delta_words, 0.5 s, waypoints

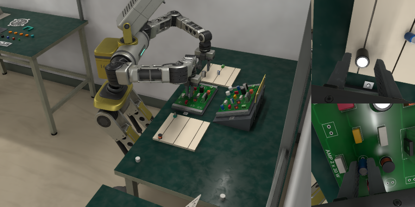R 131 1103 1602, 0 100 0, 90 0 -44, 14. L 239 1089 1850, 0 100 0, 90 0 -44, 39. Base. Camera 1936, -3 59 81, 100 5 0

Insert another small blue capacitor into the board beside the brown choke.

R down 6 close 14 L left 2 down 16 near 4 ccw 5 B500500500
